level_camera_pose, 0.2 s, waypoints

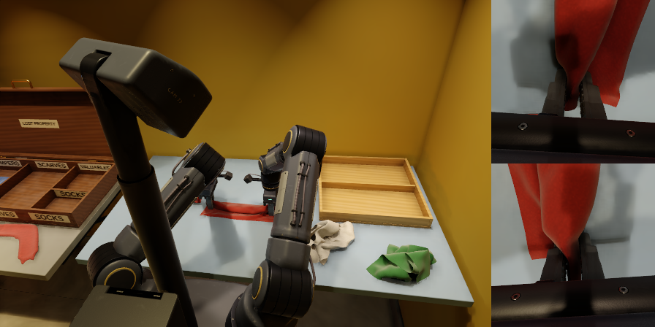R 44 841 908, -1 100 0, 17 0 99, 13. L -196 841 962, 0 100 0, -17 0 -99, 13. Base. Camera 1634, -4 56 83, 100 7 0
R511710477499600500517500599013 L451710490500600500483500401013 B500500500

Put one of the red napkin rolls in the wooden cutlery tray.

R511710477500600501517499599009 L451710491500600500482500402009 B500501500
